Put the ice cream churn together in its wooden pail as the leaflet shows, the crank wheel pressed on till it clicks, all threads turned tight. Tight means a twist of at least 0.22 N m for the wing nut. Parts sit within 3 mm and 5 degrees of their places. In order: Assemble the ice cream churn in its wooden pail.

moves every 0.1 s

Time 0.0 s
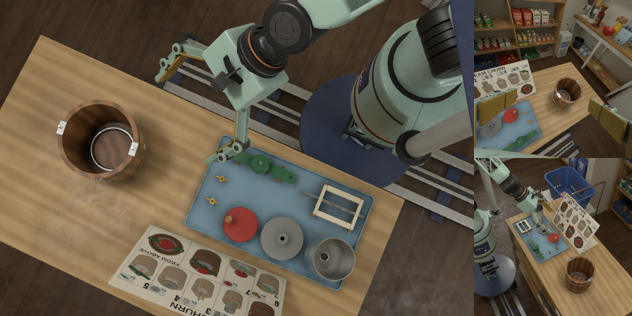C582 R480750302443577472448492585176e614606347

hold
B499500503
B496500511
B493500522
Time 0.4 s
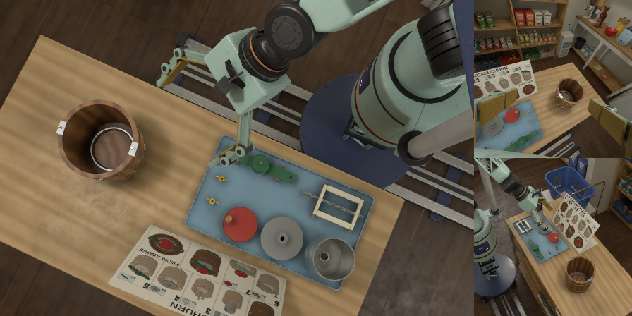C582 R481750298443577471446492584176e614606346

B489500534
B486501544
B482501553
B480502561
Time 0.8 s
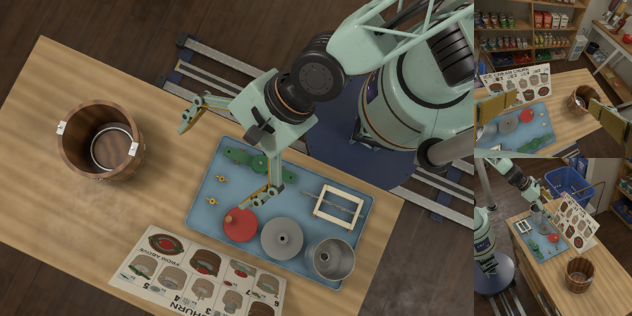C582 R496751274448577464435492576176e620606341

B478504567
B476505572
B474506576
B474508577
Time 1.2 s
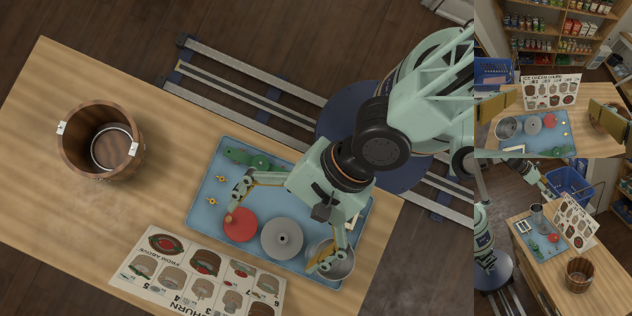C582 R525751239457577453420491559176e630606332

B475510577
B477510576
B479511573
B481512567
